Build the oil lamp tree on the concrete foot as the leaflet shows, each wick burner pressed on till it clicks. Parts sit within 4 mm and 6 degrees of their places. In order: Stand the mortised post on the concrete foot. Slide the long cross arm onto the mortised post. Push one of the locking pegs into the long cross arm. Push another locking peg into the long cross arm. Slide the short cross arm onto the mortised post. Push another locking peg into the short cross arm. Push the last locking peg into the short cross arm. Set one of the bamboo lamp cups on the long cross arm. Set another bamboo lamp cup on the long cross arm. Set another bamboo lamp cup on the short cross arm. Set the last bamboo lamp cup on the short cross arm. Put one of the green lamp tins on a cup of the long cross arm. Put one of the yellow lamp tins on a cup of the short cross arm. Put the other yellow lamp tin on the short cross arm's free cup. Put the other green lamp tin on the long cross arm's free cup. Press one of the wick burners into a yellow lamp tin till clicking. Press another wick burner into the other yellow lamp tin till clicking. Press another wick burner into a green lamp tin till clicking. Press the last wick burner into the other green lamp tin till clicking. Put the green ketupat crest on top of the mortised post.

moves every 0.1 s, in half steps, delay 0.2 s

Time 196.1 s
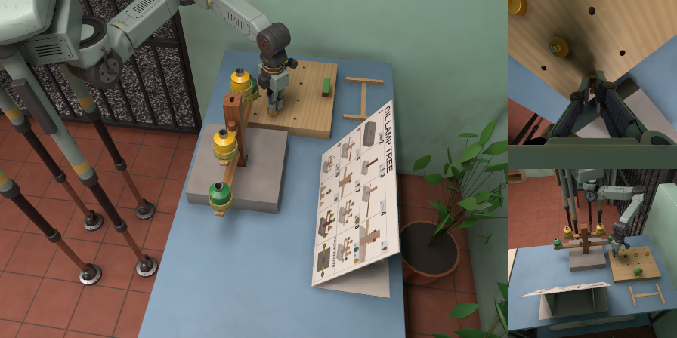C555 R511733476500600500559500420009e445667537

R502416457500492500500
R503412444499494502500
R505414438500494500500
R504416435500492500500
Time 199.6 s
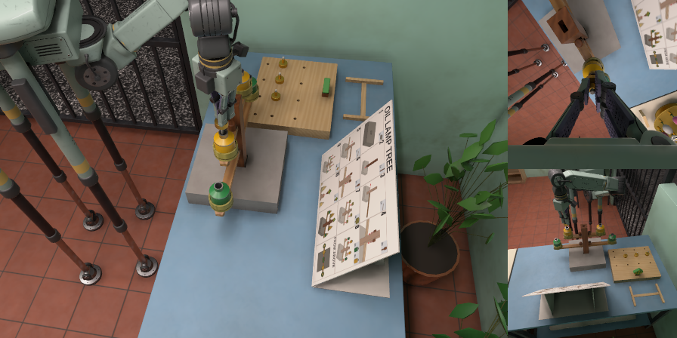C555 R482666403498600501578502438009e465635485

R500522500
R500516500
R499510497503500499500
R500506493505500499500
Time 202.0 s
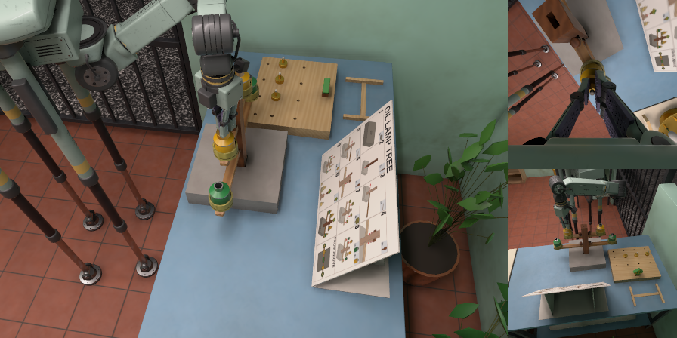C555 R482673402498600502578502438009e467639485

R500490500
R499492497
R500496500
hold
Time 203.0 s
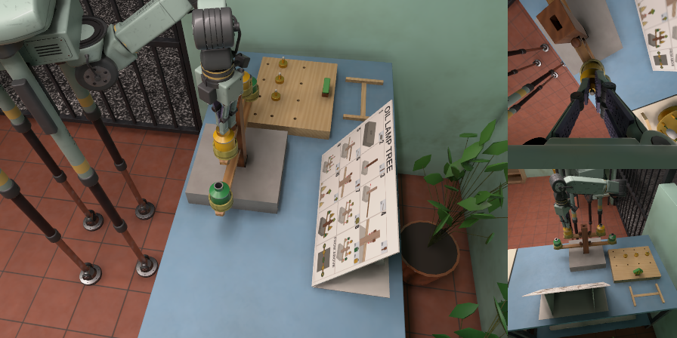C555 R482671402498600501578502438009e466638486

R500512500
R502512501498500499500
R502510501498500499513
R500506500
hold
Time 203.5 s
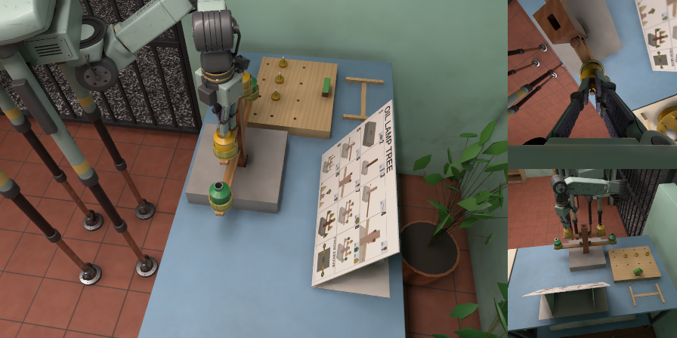C555 R482673403499600500578501438009e466639487

hold
hold
hold
R500486500
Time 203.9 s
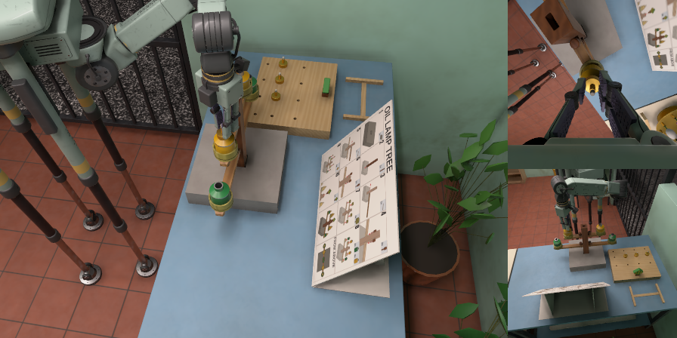C555 R482674403499600499578501438022e467640488

R500472500
R500466500
R505472503
R519488516
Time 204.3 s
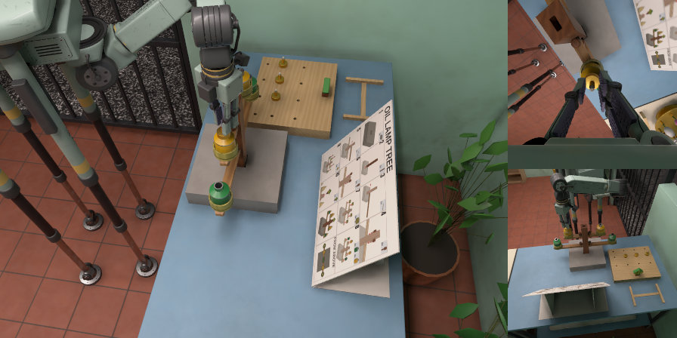C555 R482670403499600499578500438022e466638487

R535504530e504514521
R557522545e507526532
R572534559e506532541
R568540569e501534549
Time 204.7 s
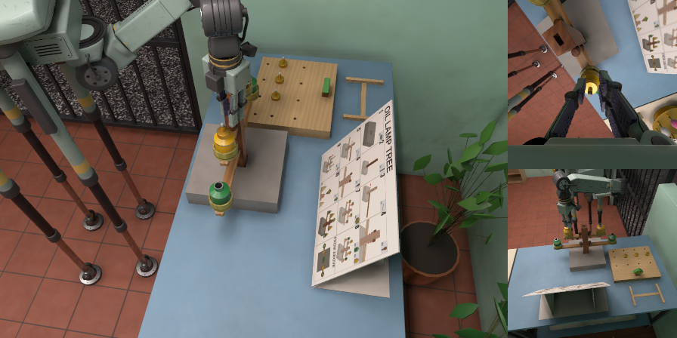C555 R488668407499600499578500438022e466638488

R561544578e497536556
R548548584
R540550589501500498500
R532550591
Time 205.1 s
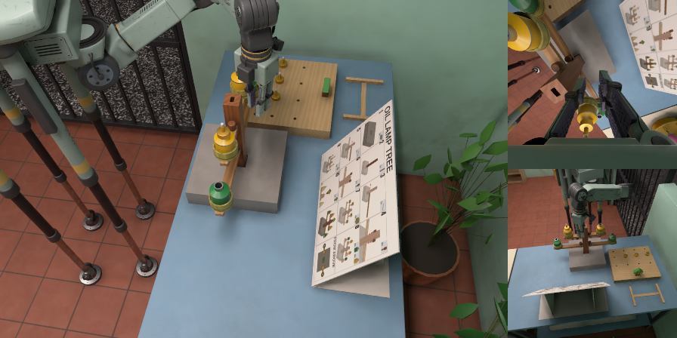C555 R502678423499600499578501438022e466646499

R525550594
R521550594e459512569
R518552595e456508567
R514550594501500498500e461524561
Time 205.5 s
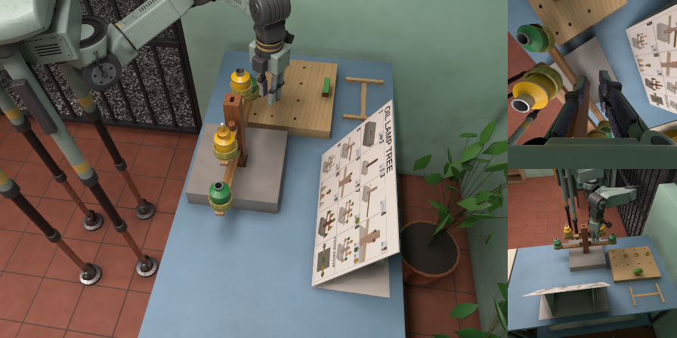C555 R508689444499600499578500438022e461653514

R513552596e462534559
R512552598
R511552595
R510554592
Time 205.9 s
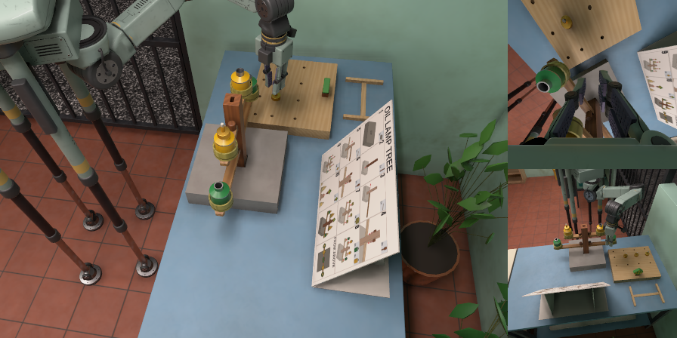C555 R512700465500600499578500438022e452658528

R510558592
R510562589
R508562580
R506562557
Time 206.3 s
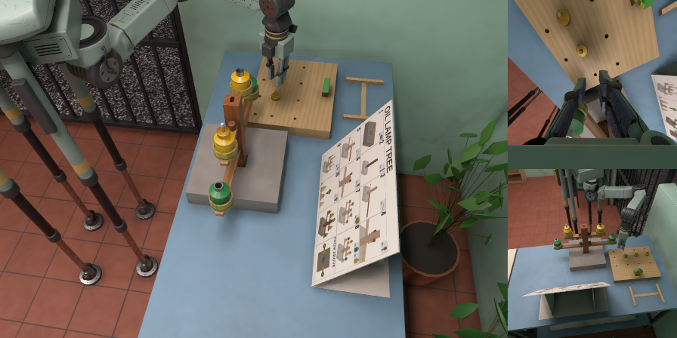C555 R514713485500600499578500438022e443665538

R504554533
R501540514
R500524504
R498510499
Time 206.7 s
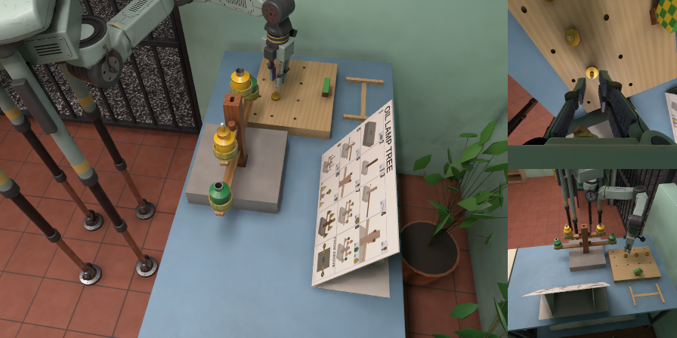C555 R515725496500600499578500438022e438672543

hold
hold
hold
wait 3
R503512499
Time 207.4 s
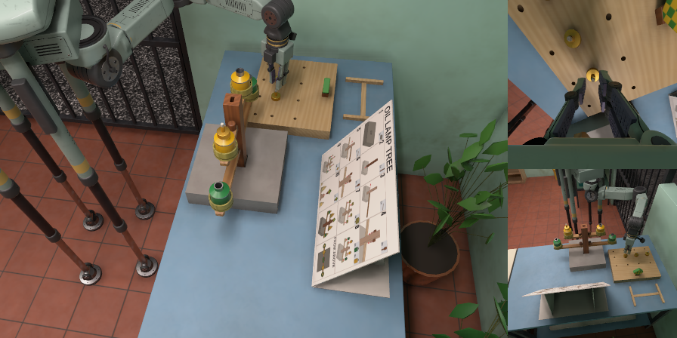C555 R515728497500600500578500438022e438674544

R504528500
R503540499
R502544501e502530501
R500536500
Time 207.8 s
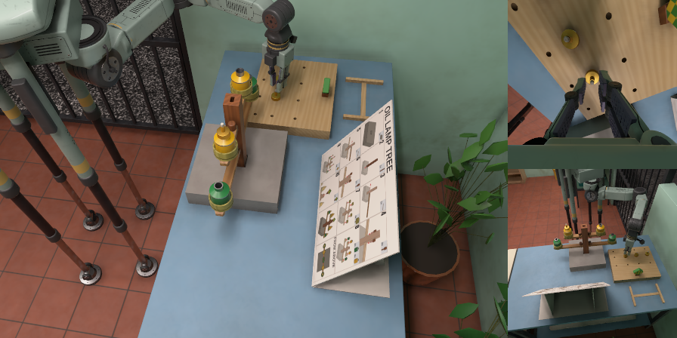C555 R515732497500600500578500438022e438675544

R500522500
R500510500
hold
hold
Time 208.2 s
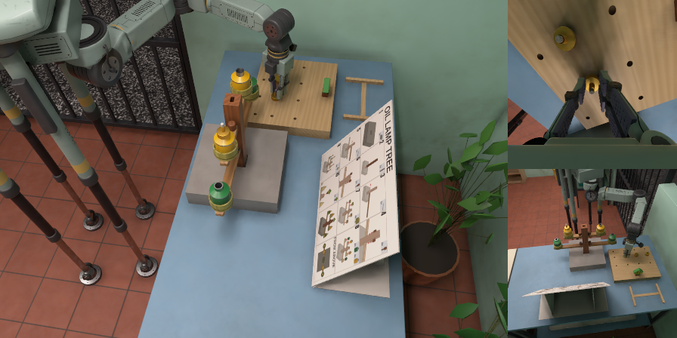C555 R515738496500600500578500438022e438680544

R500500500501500498478
hold
hold
hold
hold
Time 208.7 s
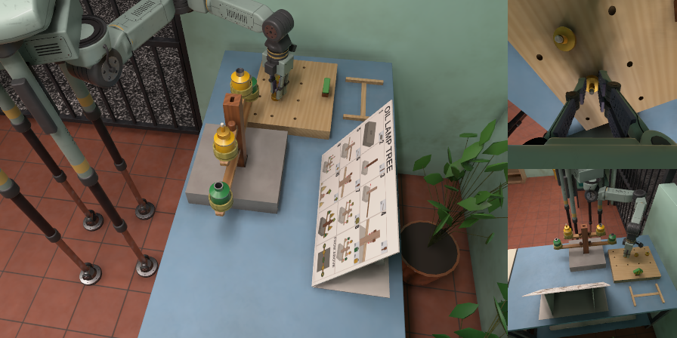C555 R515738497501600500578500438017e438680544

hold
hold
hold
hold
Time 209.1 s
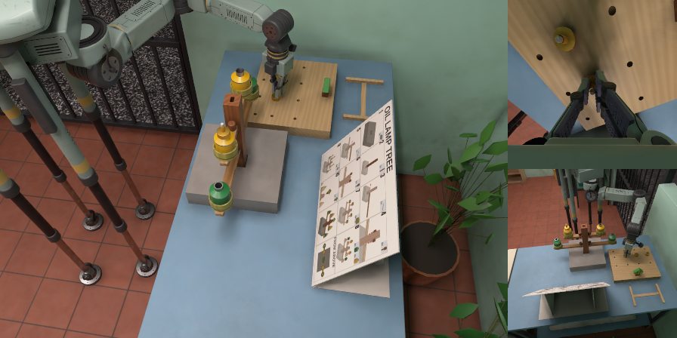C555 R515738497501600500578500438009e438680544

hold
R500486500
R500470500
R500456500
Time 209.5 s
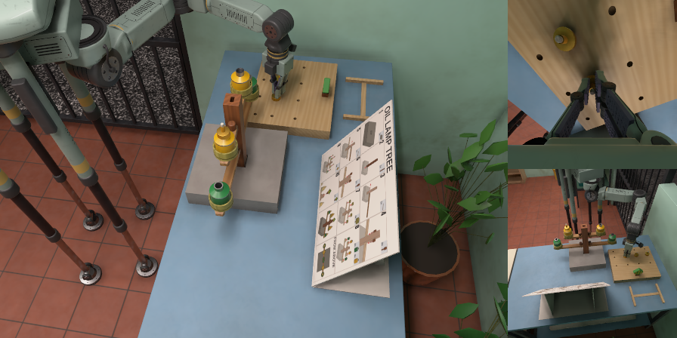C555 R515738497501600500578500438009e438680544

R500446500
R498430496
R495416492
R490406485
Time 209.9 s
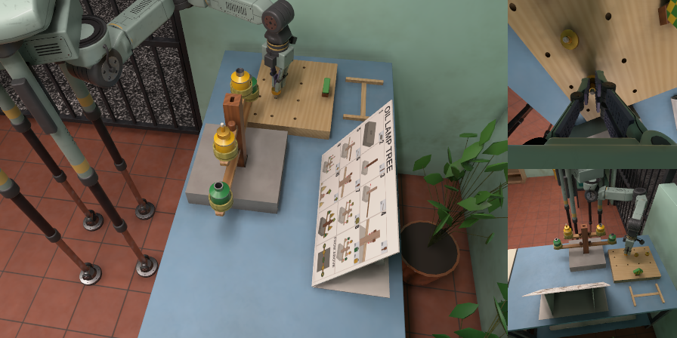C555 R515729497501600500578499438009e438675544

R487400476e499434486
R482404468e498422480
R476406462e496428479
R473410456499500502500e501446479
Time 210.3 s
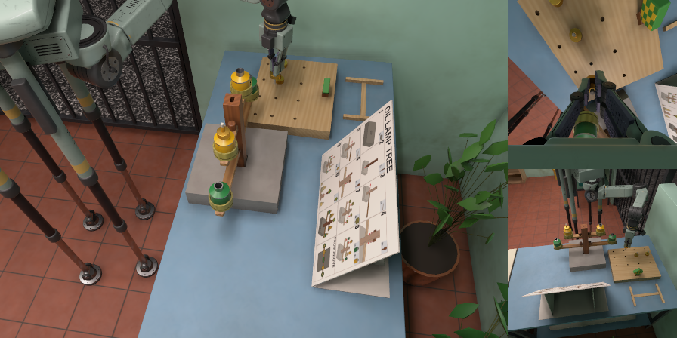C555 R513709493501600500578499438009e438664541

R471412450
R471416448
R468418444
R464418439e513464470
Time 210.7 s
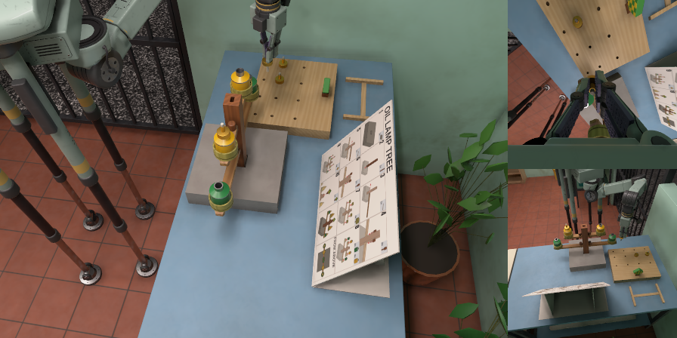C555 R507689484501600500578499438009e438650537

R464422439e516470470
R464426439e512462465
R462428438e506456462
R463438441
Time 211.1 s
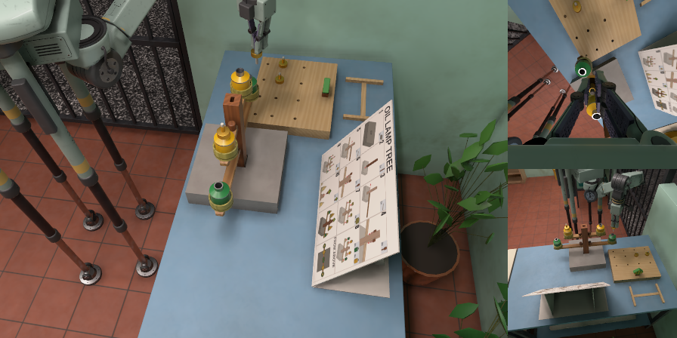C555 R500671471501600500578499438009e440641530

R469452447
R477478461
R485500475
R494514487
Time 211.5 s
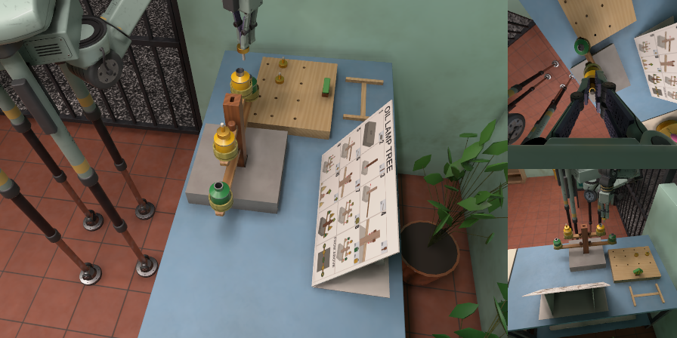C555 R492657458500600500578500438009e441632523

R499516497
R500510500
R500504500
hold
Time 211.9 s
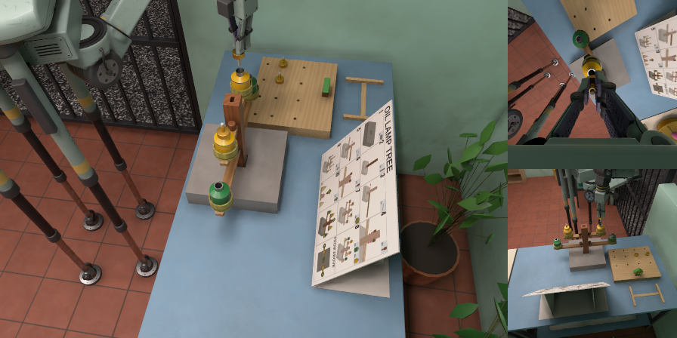C555 R490658454500600500578500438009e441632522

hold
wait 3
R499512502
R499526502501500498500
R499538502
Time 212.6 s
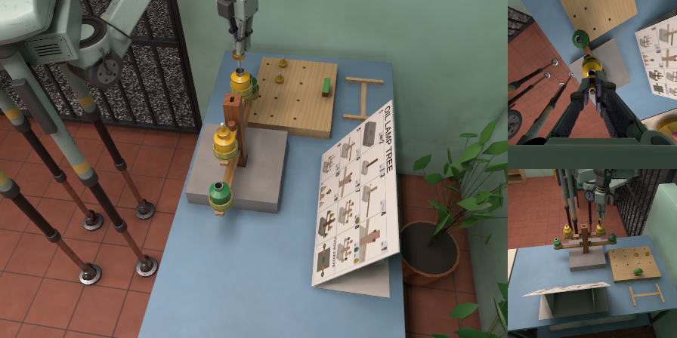C555 R490659454500600500578500438009e441632522

R499544502
R501540503
R502532501
R500522500
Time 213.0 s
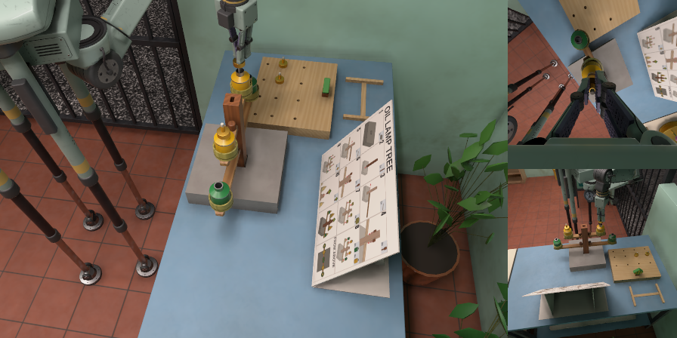C555 R490667454501600500578499438009e441635525

R500516500
R501510503497500501500
R501506505495500501500e502518513
R501506510493500500500
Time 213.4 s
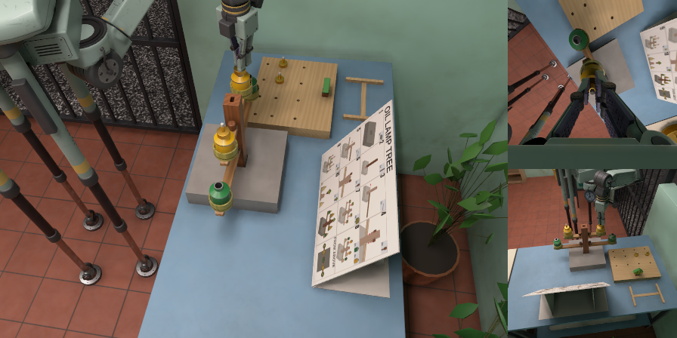C555 R490672455501600500578499438009e441637526

R501508514495500501500
R501512510496500502500
R501518505497500501500
R501524503497500501500
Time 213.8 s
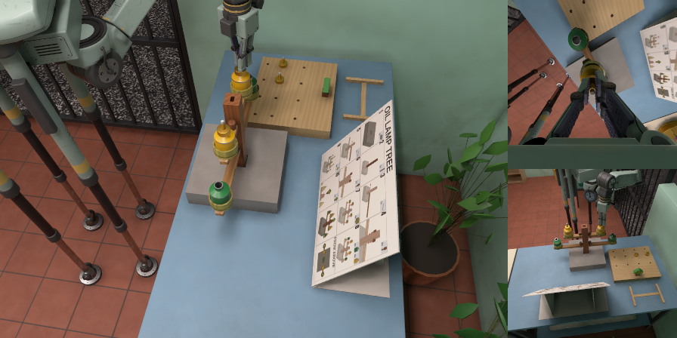C555 R490674457500600496578497438009e441641529

R500530500
R501536498
R503536499
R501534498500500500500
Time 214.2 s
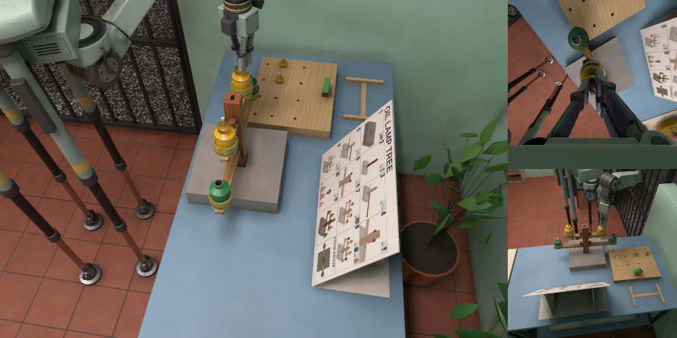C555 R490675458500600493578496438009e440643531

R501532498
R502522497
R502510497503500502500
R500502496504500500500
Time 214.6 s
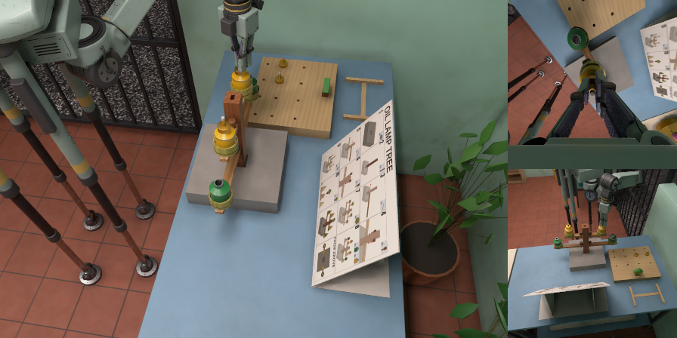C555 R490676458500600492578495438009e440643532

R500492496505500499500
R499490490505500499500
R498490485507500500500
R498494487507500500500
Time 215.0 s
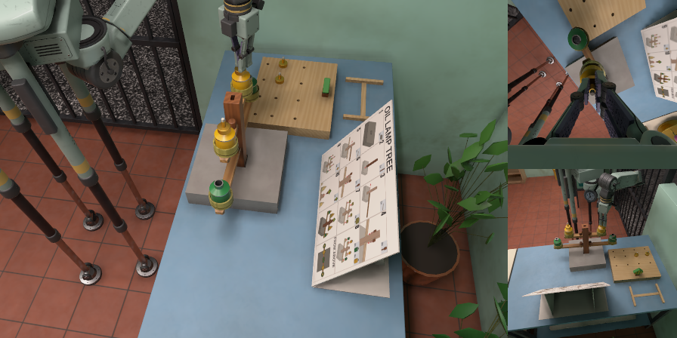C555 R491675457500600495578497438009e440641530

R500494493505500499500
R499494497
R500492500
R500490500
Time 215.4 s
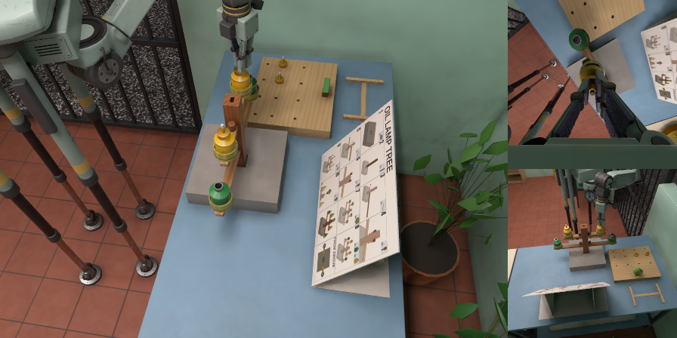C555 R490673455501600500578499438009e441638527

R500492500
R500496500
R500498500
hold
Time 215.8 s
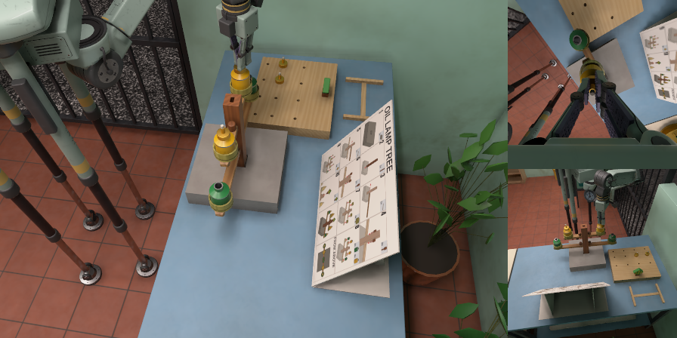C555 R490671455501600500578499438009e441637526

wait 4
R500506500
R500510500499500502500
R499512502496500502500
R499510502497500501513
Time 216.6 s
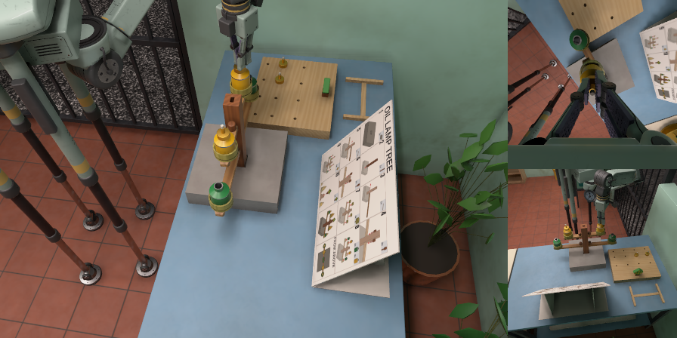C555 R490671455501600500578499438009e441637526

hold
hold
hold
hold
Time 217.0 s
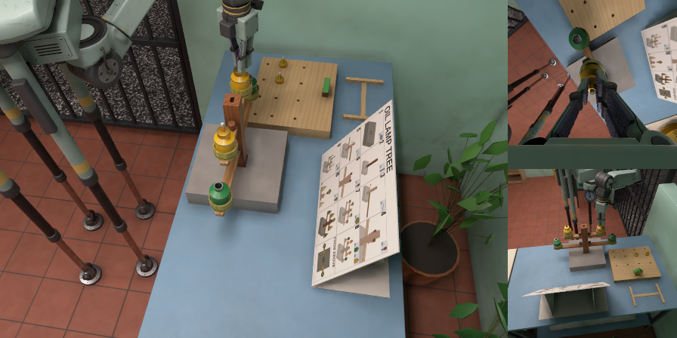C555 R490673455500600499578499438014e441638527

hold
R500488500
R502472501
R502462504
